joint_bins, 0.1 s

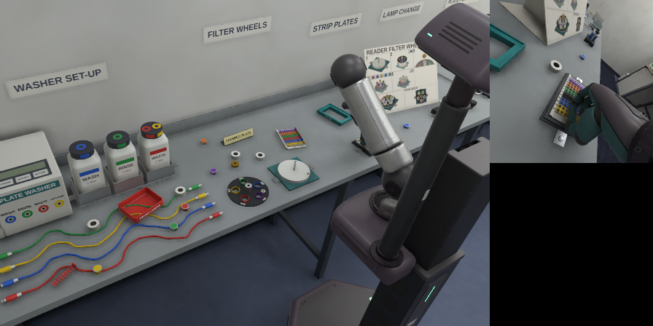R joints -11 48 -47 113 -10 15 79, 421 -293 14, 1 -3 -100, -1 -100 3, 0, tips 18 40 104, 20 50 105, 6 44 65, -10 40 58, -21 40 53. Torso joints 642. Base. Camera -414 889 1007, 63 -44 -64, -53 -85 6

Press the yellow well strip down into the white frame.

127 126 127 128 128 130 127 9 128 122 130 127 136 129 128 127 131 128 128 129 128 128 128 128 128 128 128
